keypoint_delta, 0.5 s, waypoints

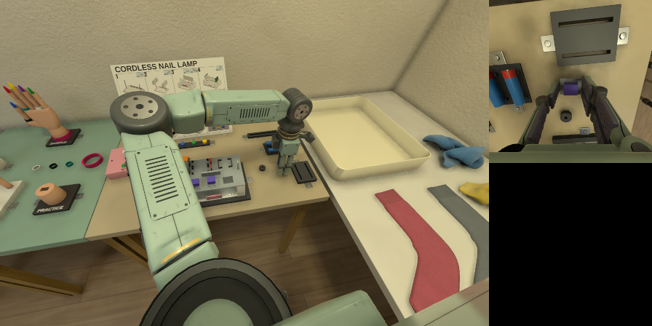R 135 519 448, 1 100 0, 9 0 -100, 40. Base. Camera 546, 0 75 66, 100 0 0

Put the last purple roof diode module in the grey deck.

R500500500502500460496500539 B501500500
